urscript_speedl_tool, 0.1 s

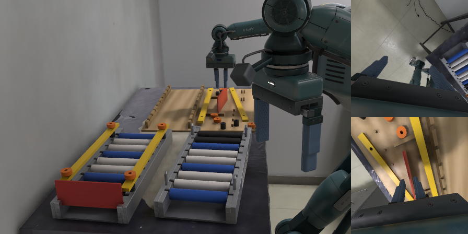R 158 482 1659, 1 100 0, -95 1 31, 22. L 150 280 598, 1 100 0, -37 0 93, 110. Base. Camera 590, -2 35 94, 100 6 0

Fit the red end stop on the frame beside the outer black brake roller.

speedl(in_tool([-0.013, -0.001, 0.080, -0.04, 0.00, 0.04]), a=5) # right
rq_move(203) # right
speedl(in_tool([0.000, 0.000, 0.000, 0.00, 0.00, 0.00]), a=5) # left
rq_move(0) # left
set_base([0.000, 0.000, 0.00])
